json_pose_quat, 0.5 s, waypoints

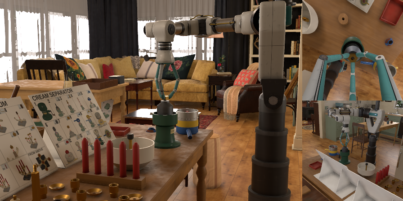R 451 -101 220, 0 0 -100, -14 -99 0, 24, tips 0 -18 199, 16 9 199, -16 10 199. Base. Camera 63 1535 457, 26 -95 -15, -96 -26 -1
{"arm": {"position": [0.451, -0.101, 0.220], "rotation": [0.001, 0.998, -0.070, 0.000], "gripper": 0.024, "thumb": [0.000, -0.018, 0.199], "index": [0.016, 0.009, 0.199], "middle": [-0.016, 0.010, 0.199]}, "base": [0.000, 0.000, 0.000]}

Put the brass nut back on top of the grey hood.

{"arm": {"position": [0.451, -0.101, 0.219], "rotation": [0.000, 0.773, -0.635, -0.001], "gripper": 0.009, "thumb": [0.000, -0.002, 0.194], "index": [-0.005, -0.001, 0.191], "middle": [0.004, -0.003, 0.191]}}
